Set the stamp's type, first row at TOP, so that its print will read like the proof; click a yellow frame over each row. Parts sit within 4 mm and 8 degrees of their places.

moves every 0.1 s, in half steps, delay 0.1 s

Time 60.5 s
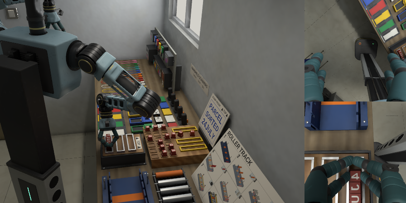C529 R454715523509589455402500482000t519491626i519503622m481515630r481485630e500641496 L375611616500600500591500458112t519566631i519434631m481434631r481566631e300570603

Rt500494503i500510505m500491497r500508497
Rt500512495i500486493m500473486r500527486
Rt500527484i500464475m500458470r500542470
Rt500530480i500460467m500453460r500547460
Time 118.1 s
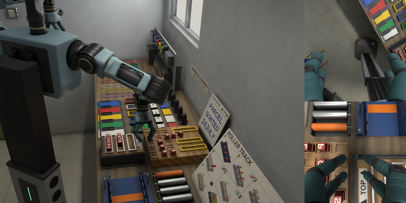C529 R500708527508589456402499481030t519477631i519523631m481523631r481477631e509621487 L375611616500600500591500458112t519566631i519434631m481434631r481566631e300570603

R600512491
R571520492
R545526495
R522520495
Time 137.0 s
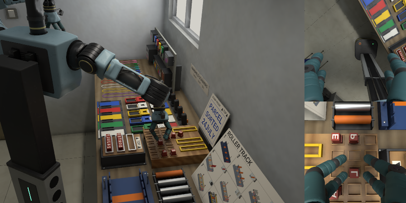C529 R518712537508589455402499481029t519477631i519523631m481523631r481477631e508628493 L375611616500600500591500458112t519566631i519434631m481434631r481566631e300570603

hold
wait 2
R501510498500502500500
R503520499
R503530499500504500500
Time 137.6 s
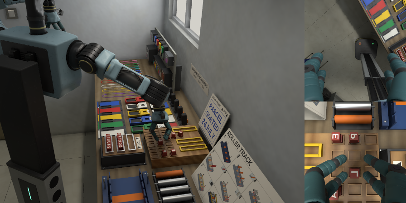C529 R518713537508589455402500481029t519477631i519523631m481523631r481477631e508628494 L375611616500600500591500458112t519566631i519434631m481434631r481566631e300570603

R500532500
hold
R498514499
hold
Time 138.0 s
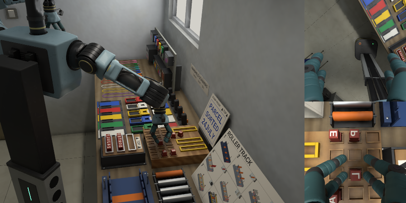C529 R518717537507589455401499483029t519477631i519523631m481523631r481477631e506631495 L375611616500600500591500458112t519566631i519434631m481434631r481566631e300570603

hold
hold
hold
Rt500505500i500495500m500494500r500505500
hold
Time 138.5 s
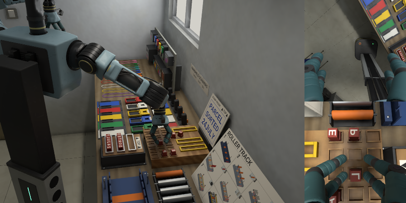C529 R518718537507589455401500483029t519477631i519523631m481523631r481477631e506631495 L375611616500600500591500458112t519566631i519434631m481434631r481566631e300570603

Rt500505500i500495500r500505500
Rt500505500i500495500m500496500r500505500
Rt500508497i500488496m500488495r500512496
Rt500517493i500475488m500474487r500526488
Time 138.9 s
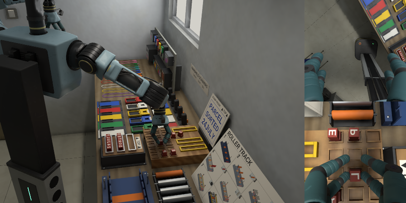C529 R518718537507589455401500483017t519484631i519517631m481517631r481483631e506631495 L375611616500600500591500458112t519566631i519434631m481434631r481566631e300570603

Rt500520490i500470483m500467482r500532482
Rt500511494i500482490m500473486r500527486
R498488499t500492504i500511505m500501501r500501500
R498472499t500491504i500512505
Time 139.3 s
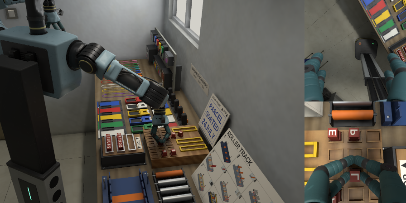C529 R518718537507589455401500483000t519493627i519504626m481514630r481484631e506631495 L375611616500600500591500458112t519566631i519434631m481434631r481566631e300570603

R494454499i500512505r500501501
R486442502
R465446508i500503501m500498500
R432460516m500497500r500503499
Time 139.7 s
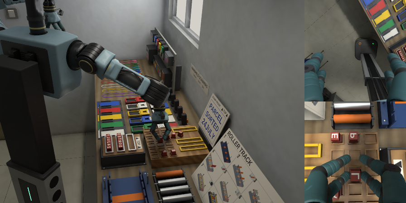C529 R517712537508589455402500483014t519485631i519515631m481517632r481483632e507628494 L375611616500600500591500458112t519566631i519434631m481434631r481566631e300570603

R402478524i500499500
R376490531t500501500r500504499
R364496532500498500500m500496499
R361496535r500504499
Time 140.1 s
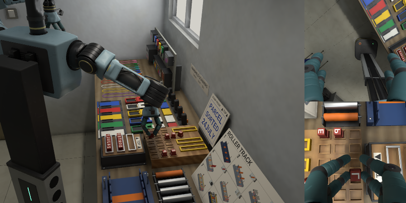C529 R503708541508589455402500483014t519485631i519515631m481517632r481484632e507629494 L375611616500600500591500458112t519566631i519434631m481434631r481566631e300570603

R369500532
R384504528m500495498r500504498
R410510521
R438520514r500505498
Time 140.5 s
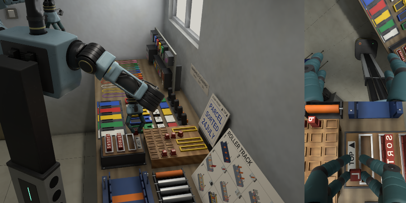C529 R484708546508589456402500482013t519485631i519515631m481517632r481484632e503637500 L375611616500600500591500458112t519566631i519434631m481434631r481566631e300570603

R465520508m500495498
R483516503
Rm500494497
Rr500506498
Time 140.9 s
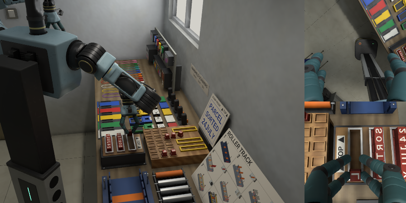C529 R478711547508589455402500482013t519485631i519515631m481516631r481484631e500642503 L375611616500600500591500458112t519566631i519434631m481434631r481566631e300570603

R499500497500500500500
Rm500494498
hold
R501500498498500504500r500507498
R503502499498498513500m500493498
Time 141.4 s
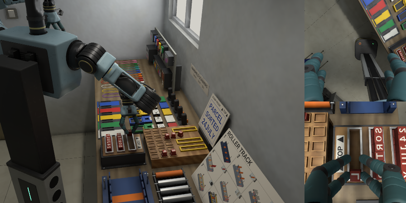C529 R478711547508589455402500482013t519485631i519515631m481516631r481484631e500642503 L375611616500600500591500458112t519566631i519434631m481434631r481566631e300570603

R505504498496496518500
R505506498498498519500
R505506498498498514500
R507508499r500508497
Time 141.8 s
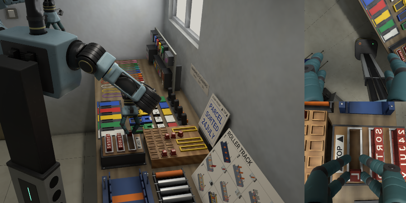C529 R478712547502589454402493481013t519485631i519515631m481516631r481484631e500641503 L375611616500600500591500458112t519566631i519434631m481434631r481566631e300570603

R504508500500500500500
R498510499502500492500m500492498
R494512499502500486500
R490512497504500482500
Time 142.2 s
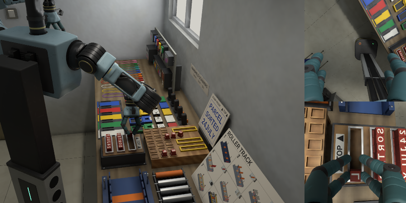C529 R479713548500589454402490481013t519485631i519515631m481516631r481484631e500642503 L375611616500600500591500458112t519566631i519434631m481434631r481566631e300570603

R490512497504500482500i500501500m500491498r500508497
R492510498504500487500
hold
Rr500509497
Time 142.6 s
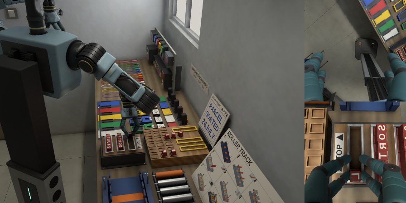C529 R478715548508589455402499481013t519485631i519515631m481516632r481484631e499643504 L375611616500600500591500458112t519566631i519434631m481434631r481566631e300570603

R498500499501500498500m500491497
hold
Rm500491497
Rt500496500i500503500m500494497r500506497
Rt500492500i500508500m500500497r500500498
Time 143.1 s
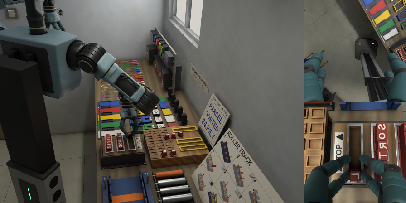C529 R478715548510589456402501480014t519485631i519515631m481516632r481484631e498643504 L375611616500600500591500458112t519566631i519434631m481434631r481566631e300570603

Rt500492500m500502497r500499498
Rm500503498r500498498
Rm500503499r500498499
Rm500504501r500496500
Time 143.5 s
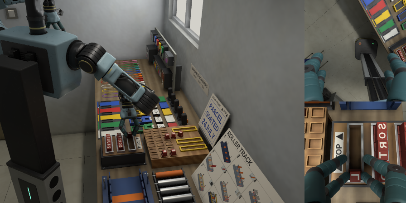C529 R478716548510589456402501480028t519478631i519522631m481518629r481482630e498643504 L375611616500600500591500458112t519566631i519434631m481434631r481566631e300570603

Rm500504502r500496502
R501486498r500496502
R502470496499500502500m500502501
R511460492
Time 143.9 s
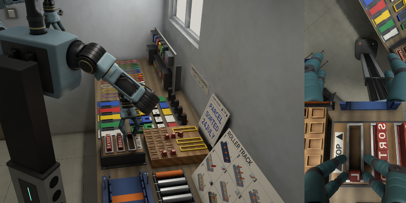C529 R478715548510589456402501480030t519477631i519523631m481522631r481478630e498643504 L375611616500600500591500458112t519566631i519434631m481434631r481566631e300570603

R523458484
R550466471
R579478456
R601490442
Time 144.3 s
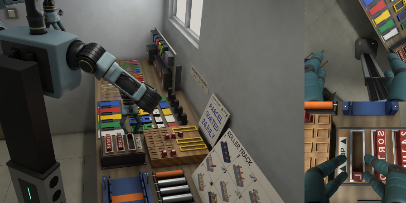C529 R481709546509589456402500480030t519477631i519523631m481522631r481477631e501640501 L375611616500600500591500458112t519566631i519434631m481434631r481566631e300570603

R616496434
R623498430
R625498429500502500500
R624496431
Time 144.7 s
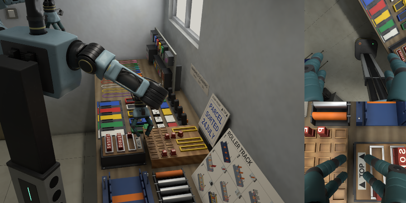C529 R497708537509589455402500481030t519477631i519523631m481522631r481477631e507630493 L375611616500600500591500458112t519566631i519434631m481434631r481566631e300570603

R623498430
R622498432
R616498434
R605504440
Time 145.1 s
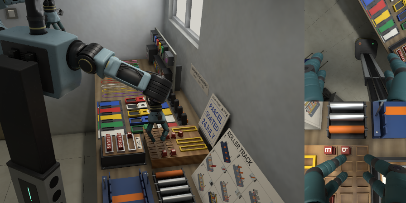C529 R516708527508589455402499481030t519477631i519523631m481522631r481477631e510619487 L375611616500600500591500458112t519566631i519434631m481434631r481566631e300570603

R587510449
R563518462
R538522476
R520518487
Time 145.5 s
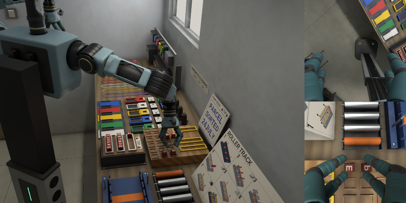C529 R531710519508589455402499482030t519477631i519523631m481522631r481477631e510615484 L375611616500600500591500458112t519566631i519434631m481434631r481566631e300570603

R507512495
hold
hold
hold
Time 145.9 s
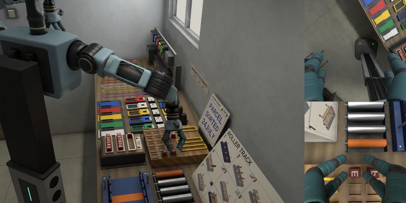C529 R533712517508589455402499481030t519477631i519523631m481522631r481477631e510616485 L375611616500600500591500458112t519566631i519434631m481434631r481566631e300570603

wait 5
R498508499
R498518499
R498528499
R498530499
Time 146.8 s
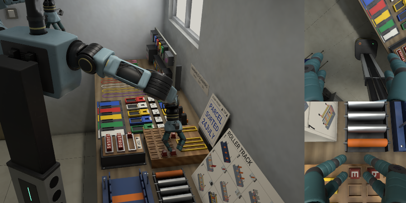C529 R533714517508589455402500481030t519477631i519523631m481522631r481477631e510617485 L375611616500600500591500458112t519566631i519434631m481434631r481566631e300570603

R498524499
hold
hold
hold
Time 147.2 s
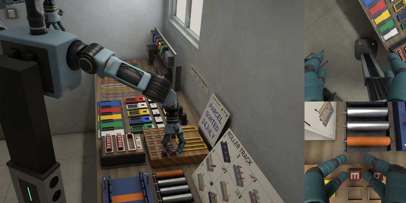C529 R533718517508589455402500481030t519477631i519523631m481522631r481477631e509620486 L375611616500600500591500458112t519566631i519434631m481434631r481566631e300570603

hold
Rt500505500i500495500m500495500r500505500
hold
Rt500505500r500505500
Rt500505500i500495500m500495500r500505500
